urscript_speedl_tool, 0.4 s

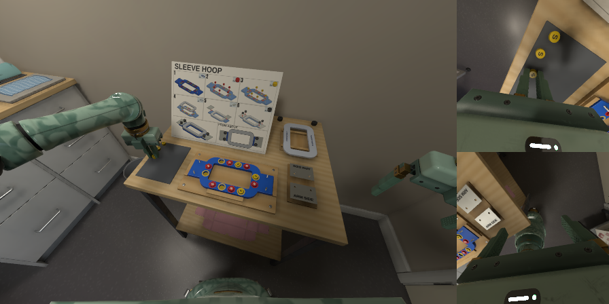R 387 316 129, 0 100 0, 81 0 -58, 110. L -292 450 385, 0 100 0, 100 0 1, 15. Base. Head -1 48. Camera 473, 0 75 66, 100 0 0

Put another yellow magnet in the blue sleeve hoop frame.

speedl(in_tool([0.000, 0.000, 0.000, 0.00, 0.00, 0.00]), a=5) # right
rq_move(0) # right
speedl(in_tool([-0.015, 0.032, -0.094, 0.00, 0.00, 0.00]), a=5) # left
rq_move(232) # left
set_base([0.000, 0.000, 0.000])
set_head([0.00, 0.00])
